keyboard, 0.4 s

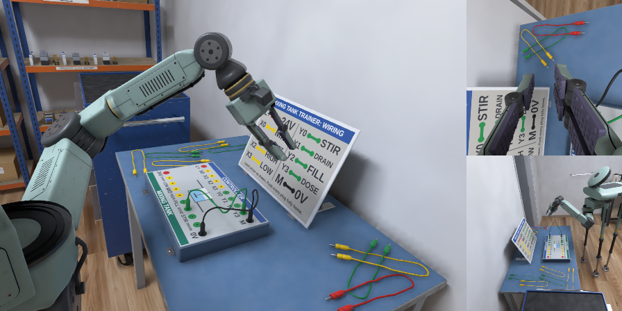R 124 253 587, 64 76 -10, -71 54 -45, 25. Base. Camera 560, 3 43 90, 100 -6 0

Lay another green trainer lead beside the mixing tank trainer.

B 24 -54 -0.1
